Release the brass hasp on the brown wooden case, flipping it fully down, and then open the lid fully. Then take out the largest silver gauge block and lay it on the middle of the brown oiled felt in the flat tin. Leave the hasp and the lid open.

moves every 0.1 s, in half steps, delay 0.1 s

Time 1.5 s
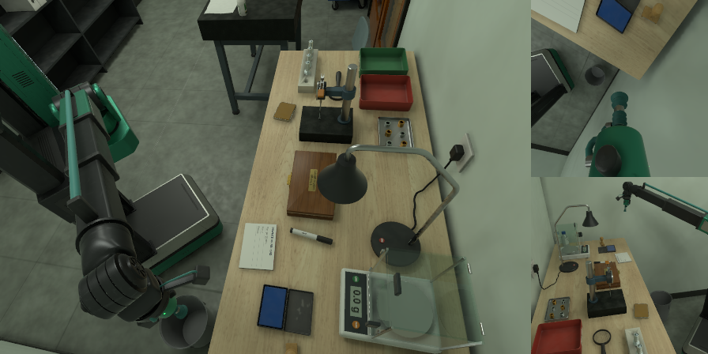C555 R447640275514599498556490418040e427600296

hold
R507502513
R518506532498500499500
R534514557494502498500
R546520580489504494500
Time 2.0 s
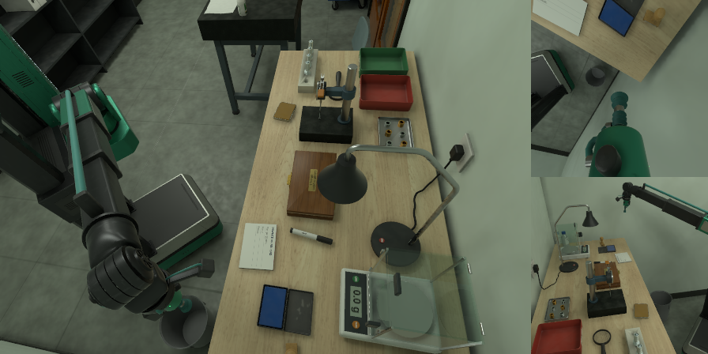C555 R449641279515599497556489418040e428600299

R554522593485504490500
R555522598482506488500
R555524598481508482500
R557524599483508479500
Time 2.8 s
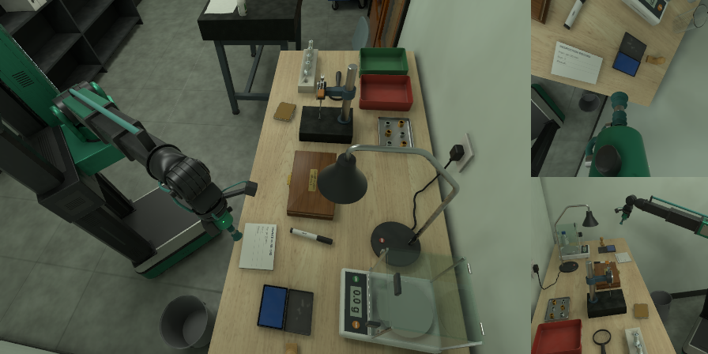C555 R472651318535590473541459419040e436613345

R555526595500506474500
R555528595505504478500
R554530593511504483500
R554532593516504487500
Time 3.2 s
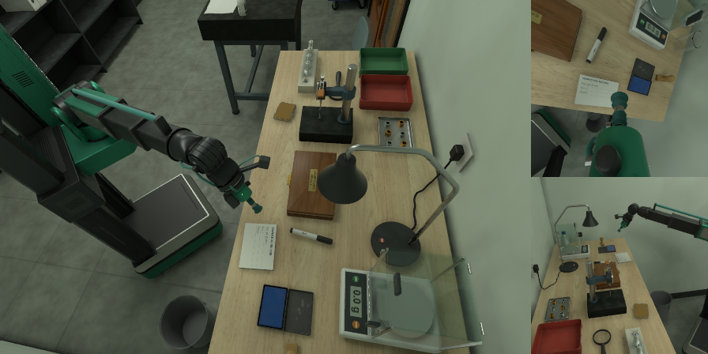C555 R483657338549583473531454417040e439621364

R555534595517502491500
R555536595518502494500
R554538593518504494500
R552540592518504494500
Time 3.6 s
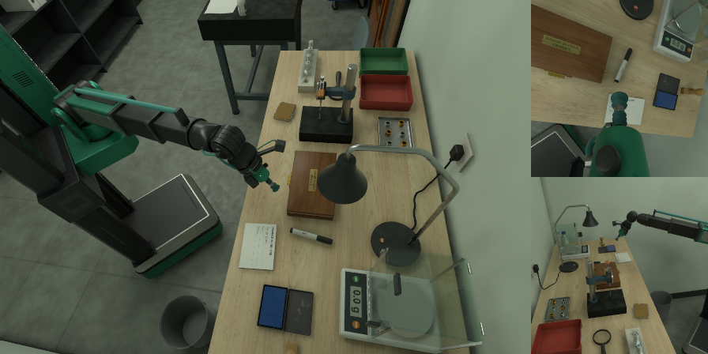C555 R494664357553583481526463411040e446628378

R553544591517502495500
R551550587512500497500
R548558581508500499500
R542570576506500499500
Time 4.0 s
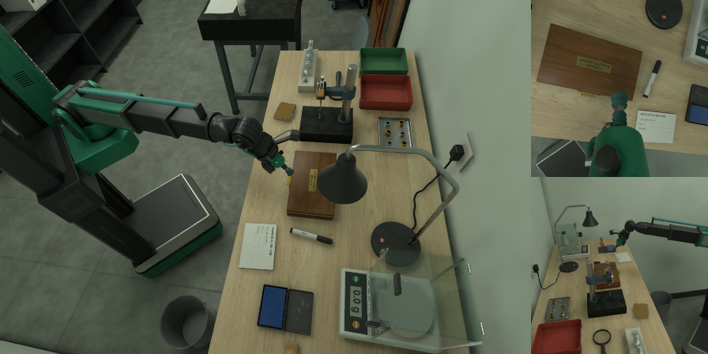C555 R505673376555583489524472407040e455636390

R534572557
R521574537
R512560520
R504542508
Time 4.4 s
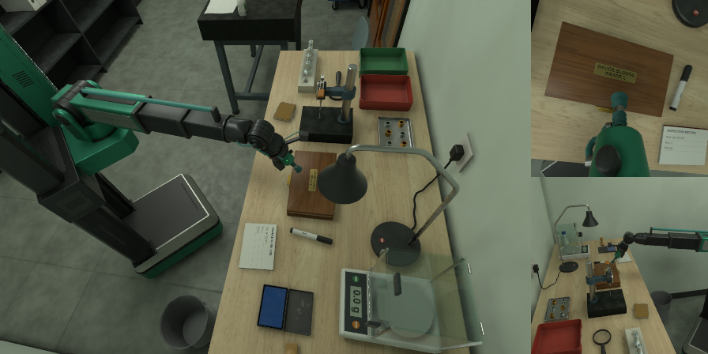C555 R511688387555583490523473407040e461648400

R500526503
hold
R500504500
hold
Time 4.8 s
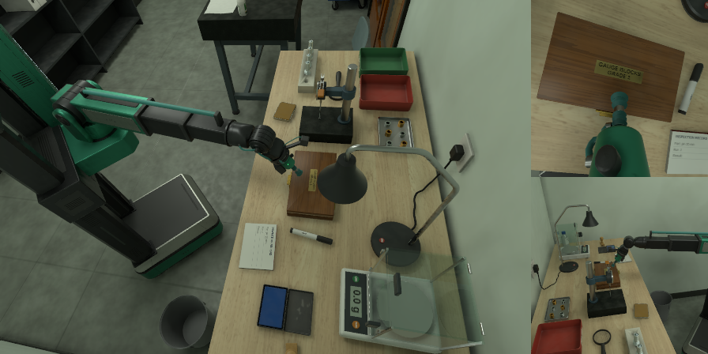C555 R511693387555583490523473407040e461654401

hold
R497502500
R488510506500502500500
R480522509
R483528509
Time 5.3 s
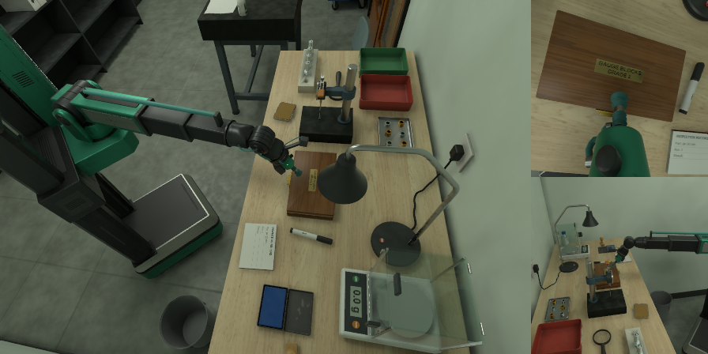C555 R510694388555583490523473406040e460655402

R491530505
R496528502
R497526500
R492516501
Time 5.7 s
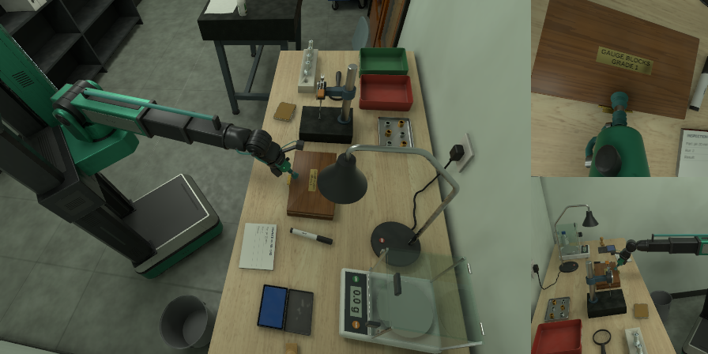C555 R507700389555583490523473406040e457660403

R488508503
R481504505
R476506504
R471508505
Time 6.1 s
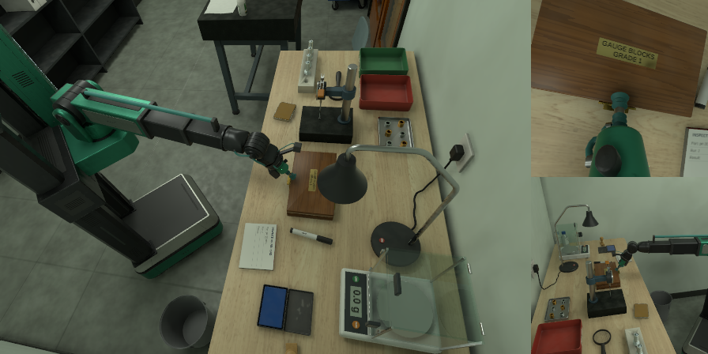C555 R505702389555583490523473406040e455662404

R471510505
R471516505
R472524506
R479526504
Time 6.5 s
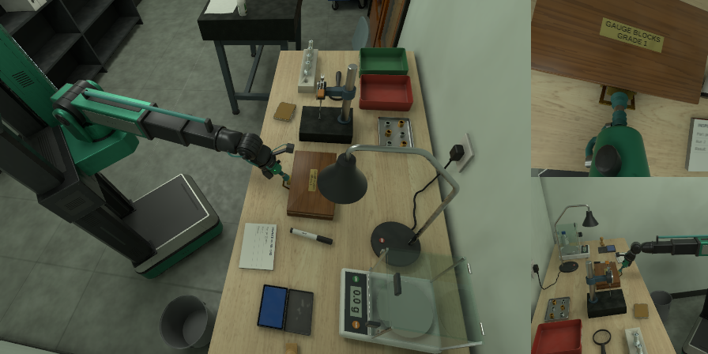C555 R499704390555583490523473406040e449664405

R489528501
R497518500
hold
hold
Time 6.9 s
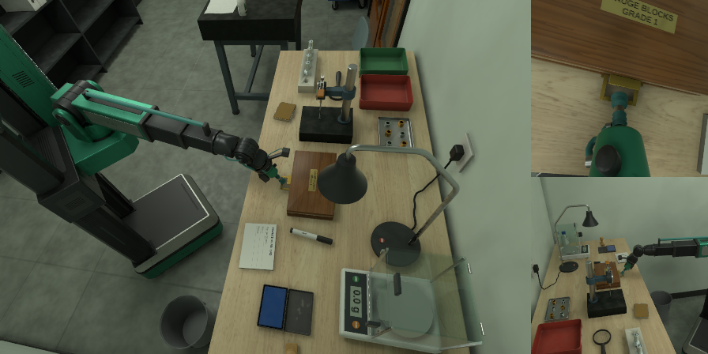C555 R496709391555583490523473406040e447668405

hold
R507500498
R515500497
R518500496
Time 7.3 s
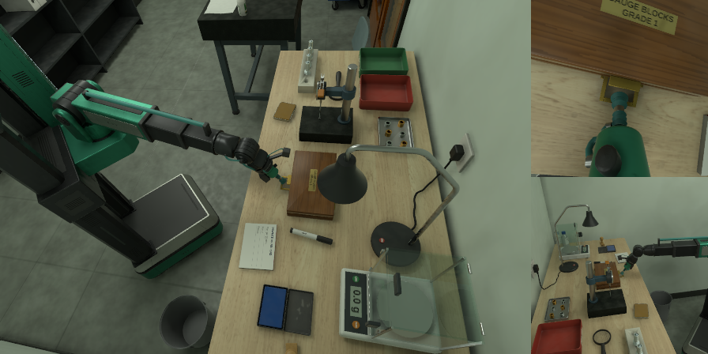C555 R497709391555583490523473406040e447668405

R517498498
R510488497
R504476498
R503464500500498500500
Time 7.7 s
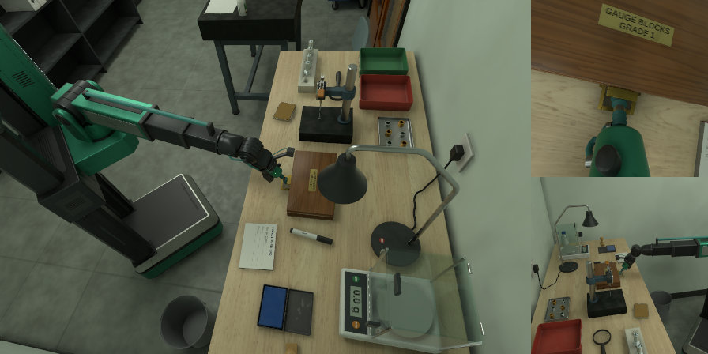C555 R500708390555583490523473406040e450667405

R506452499497496500500
R514440498494492501500
R522428495490486500500
R535420495486480502500
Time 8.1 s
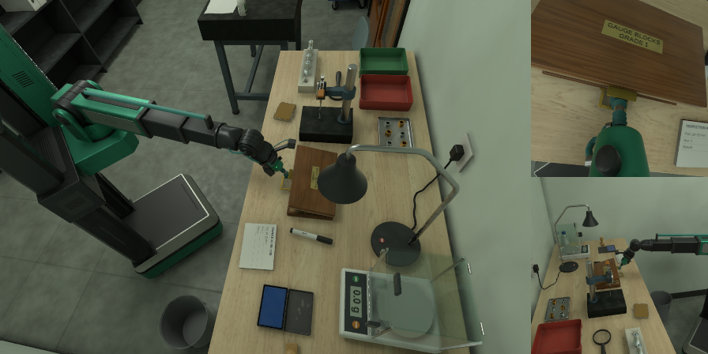C555 R502697390555583490527471408040e452659404

R547416492483476502500
R563418488482474501500
R575424486482472501500
R584440485482472501500
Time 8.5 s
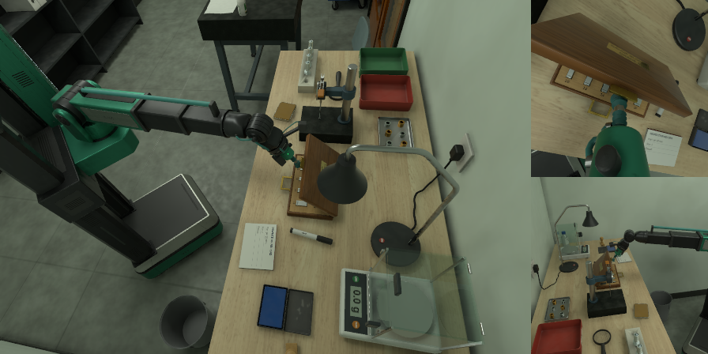C555 R512680388556582489542460418040e460645402

R589450484480472502500
R584468485480474502500
R576478484480474499500
R568486485480474499500
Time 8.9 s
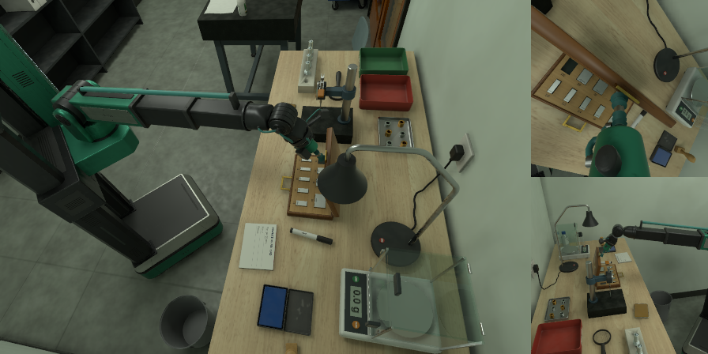C555 R530671385557581489557451434040e477636399

R560494489482474501500
R551500490483476502500
R542502492484480500500
R533502493489486501500
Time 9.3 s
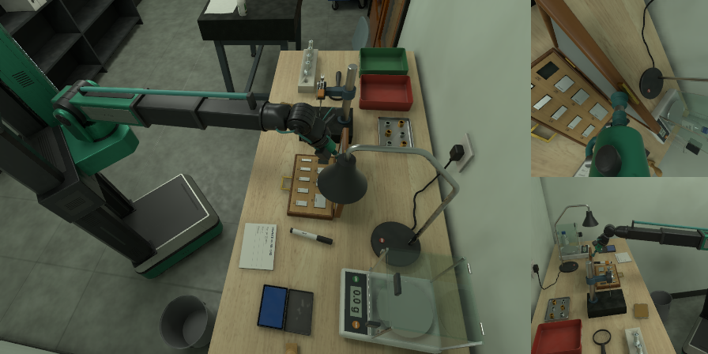C555 R542670382559580489568444452040e489635396

R527504496494492501500
R515504497
hold
hold
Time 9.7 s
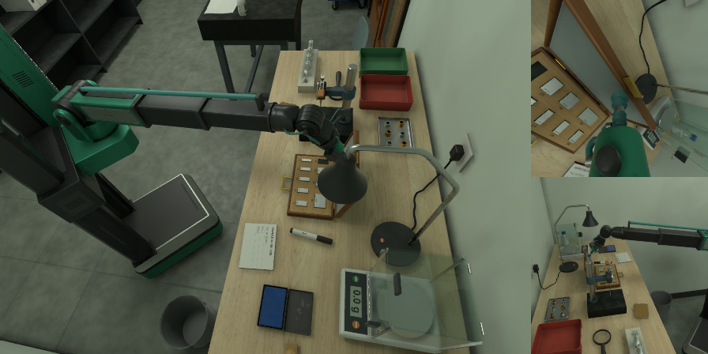C555 R547671381559580489570442458040e495635395

R475506496498498506500
R453514491497494513500
R447520483498490522500
R456526478499488527500
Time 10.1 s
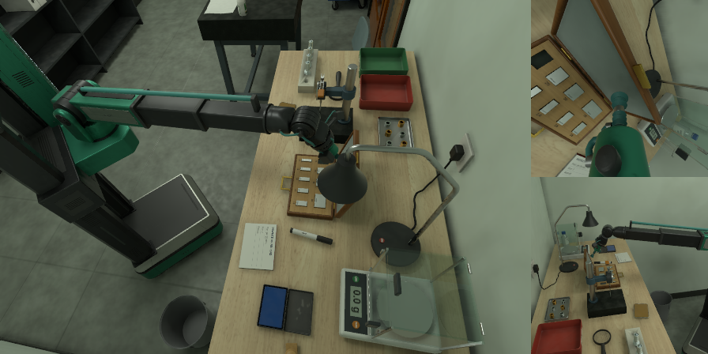C555 R540673380555583490574446461040e492636394

R464530474498486532500
R470532476500484533500
R475532477500484533500
R476536476500484533500
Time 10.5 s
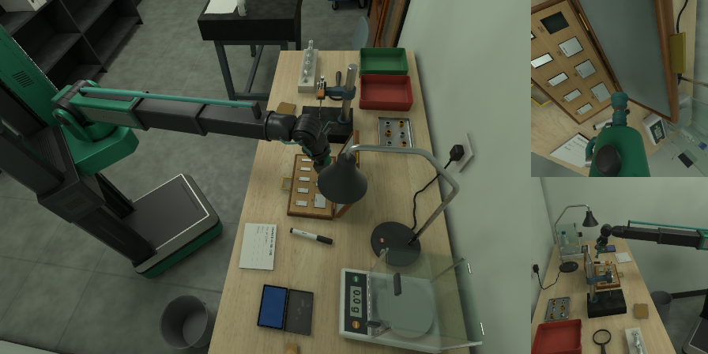C555 R533679375536593494588464470040e492637389

R477536477501484531500
R481536479504484531500
R483542479502484532500
R485550480504484531500
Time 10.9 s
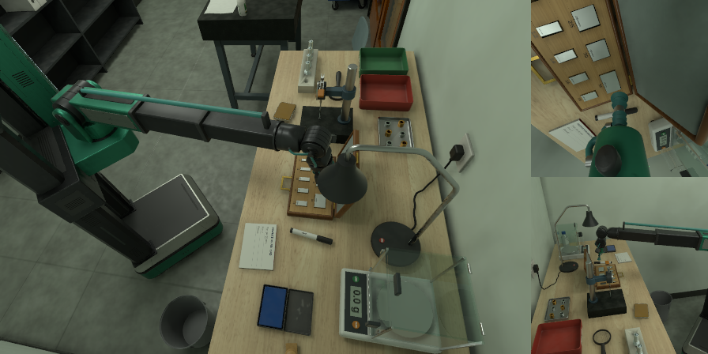C555 R529686371515599498597485480040e498640382

R487556484504488524500
R490554490503492515500
R495536493
R498518499
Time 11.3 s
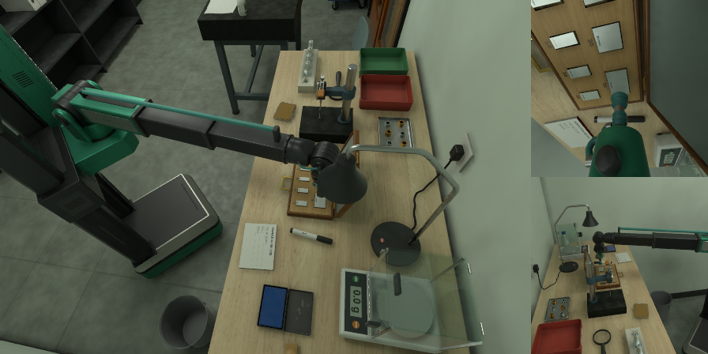C555 R527698368500600500599500488040e503649378

R500504500
hold
hold
R499516502500500500460
R498532503
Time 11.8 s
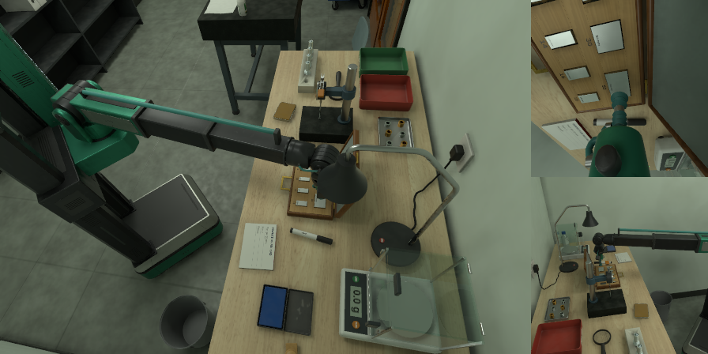C555 R526699368500600500599500488040e503651377

R499538502
R500532500
R500522500
R500512500
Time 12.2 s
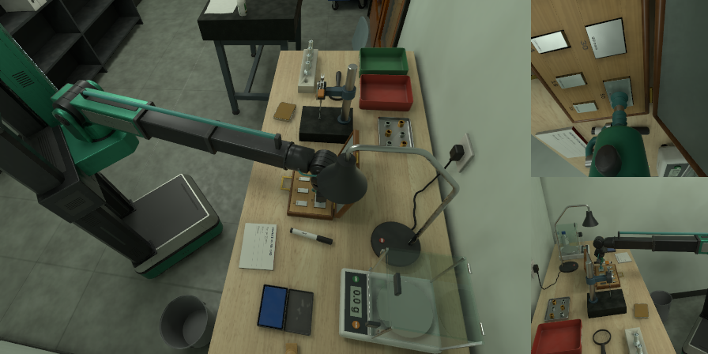C555 R526705368500600500599500488000e503657378

R500504500
hold
hold
R499492502
R498478503
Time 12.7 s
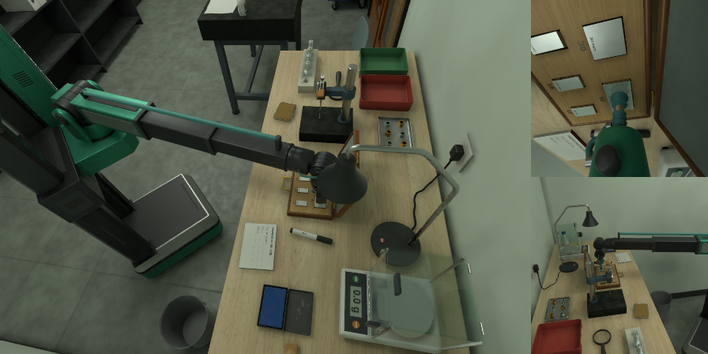C555 R526707368500600500599500488000e503659378

R489458517
R477448533497500498500
R462452554495502491500
R452458574492502484500
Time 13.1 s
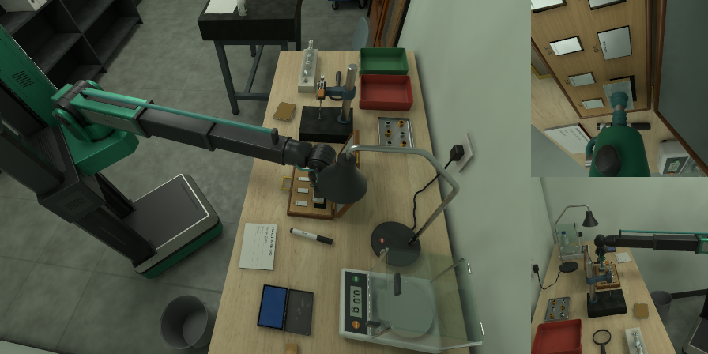C555 R524700371501600499599499488000e501652381

R449468584493504477500
R449476590491504470500
R452484592493504467500
R457486593495504465500
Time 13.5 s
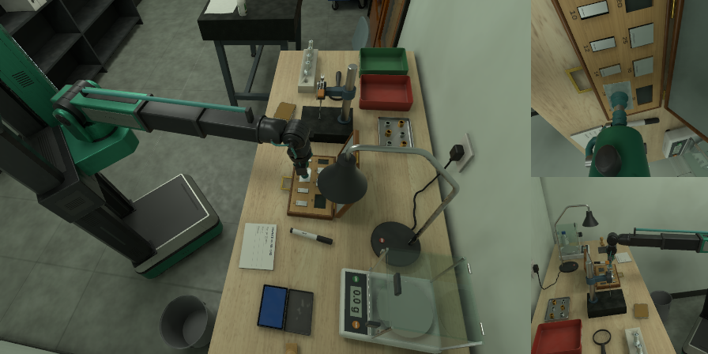C555 R514693387516598494598483486000e482647399

R460488596497504465500
R461490597499506466500
R465492599504504472500
R469494600506504479500
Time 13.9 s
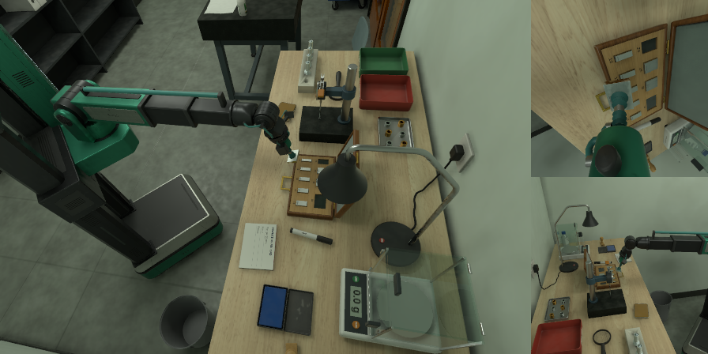C555 R505691407540591490590459483000e462648418

R473496601509504492500
R478496602512504502500
R482498603511504512500
R486500604512504520500
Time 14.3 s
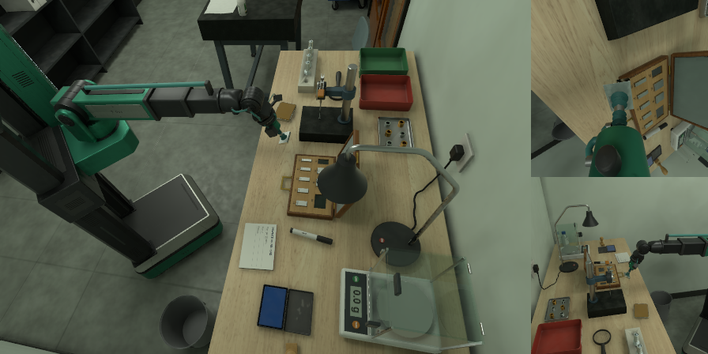C555 R499690428546588494586454478000e452649435

R491502605510504529500
R495502603510504533500
R500504602507504536500
R505506603504504537500
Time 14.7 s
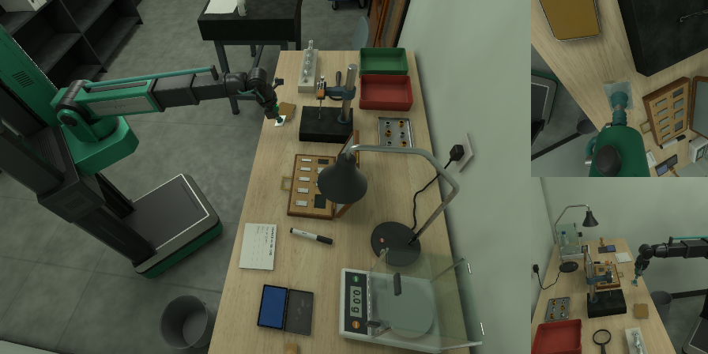C555 R497690449530595499592471473000e457646451

R515510604501504534500
R519514599500504528500
R524520585501502521500
R522524571500502513500
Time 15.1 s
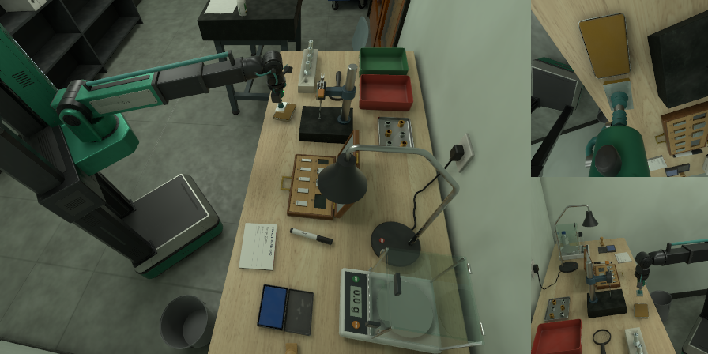C555 R499692470507600500595494470000e471646469

R518524545499500507500
R510522523500500503500
R505516509
R503510502
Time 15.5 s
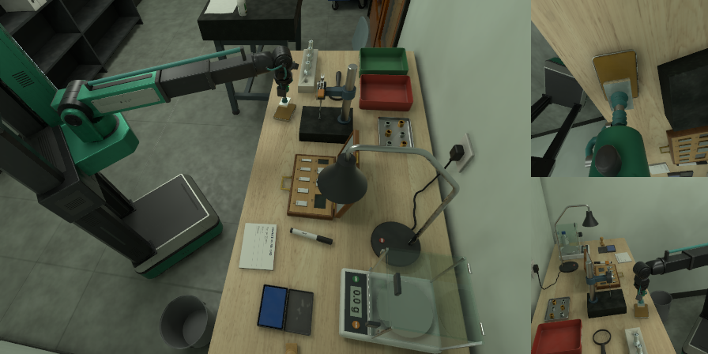C555 R502697481500600500595500469000e478650479

hold
hold
hold
R497518500
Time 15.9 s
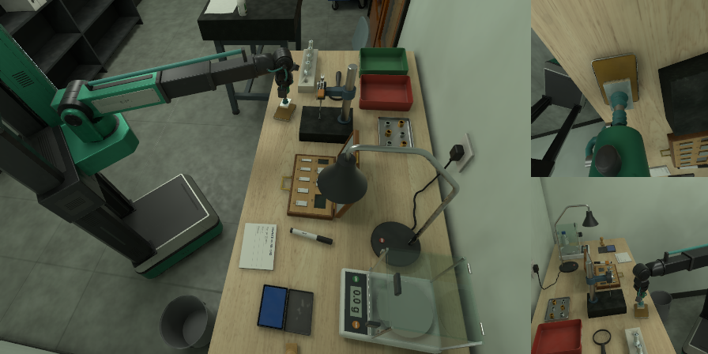C555 R503698481500600500595500469000e478651479

R496536499
R496540499
R498532499
R500522500
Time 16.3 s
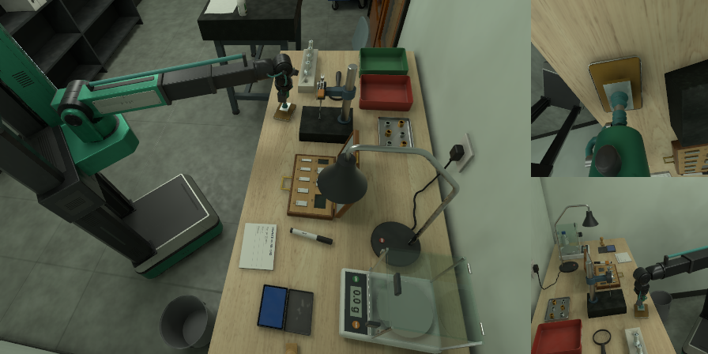C555 R502705481500600500595500469000e477656479

R500514500
R500506500
hold
hold
R500502500500500500530
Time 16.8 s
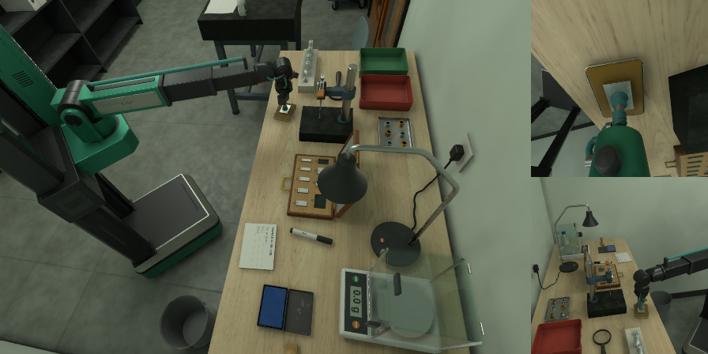C555 R502707481500600500595500469000e477659479

hold
hold
hold
hold
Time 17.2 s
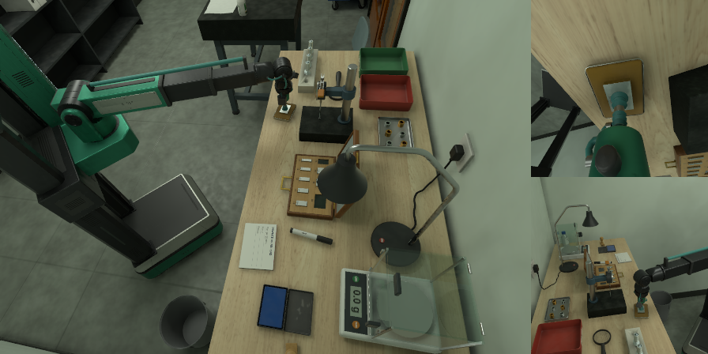C555 R502707481500600500595500469040e477659479

hold
R500498500
R500486500
R499470502500500497500
R497450500501500486500
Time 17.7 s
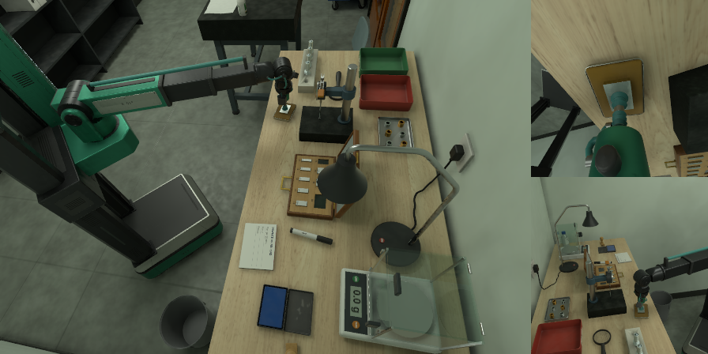C555 R502707481500600500595500469040e477658479

R493436499503500474500
R488434498503500467500
R488442498503500464500
R488450498504500462500
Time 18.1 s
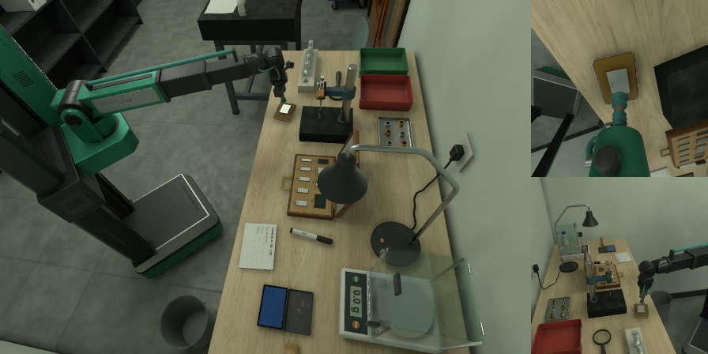C555 R501695481515599502594486469040e469649478

R486452499504500462500
R481452498504500462500
R476452499503500464500
R470454496502500471500
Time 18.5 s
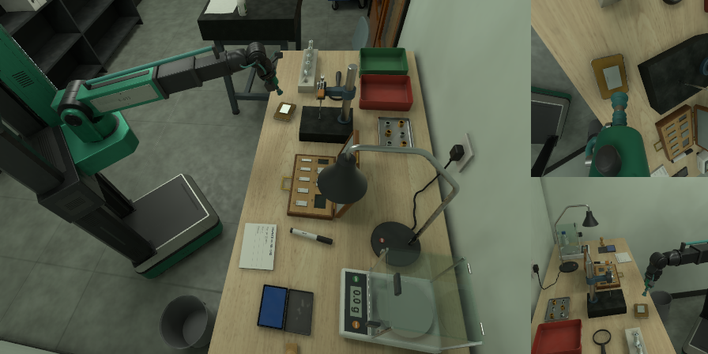C555 R498685481540591504587463468040e454643476

R467458497502500481500
R481474498500500490500
R493490499
hold
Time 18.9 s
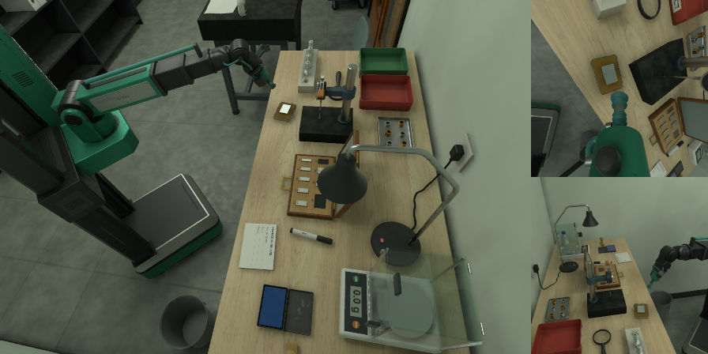C555 R492676480554584506581451468040e442640475

hold
hold
hold
hold
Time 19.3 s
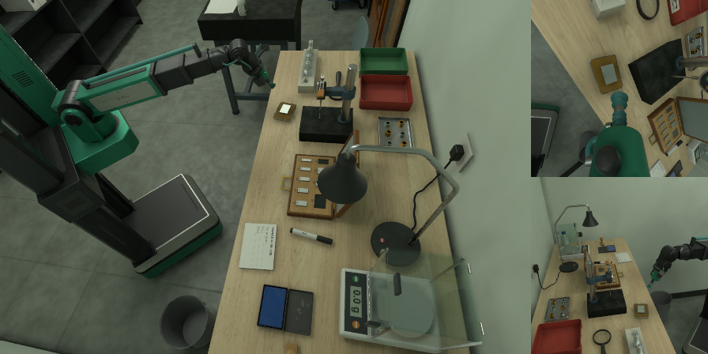C555 R492676480554584505580450468040e441640475

hold
hold
hold
hold
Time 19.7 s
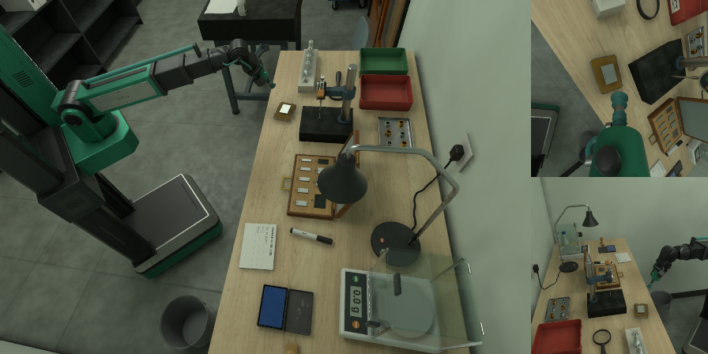C555 R492676480554584505581450468040e441640475

done
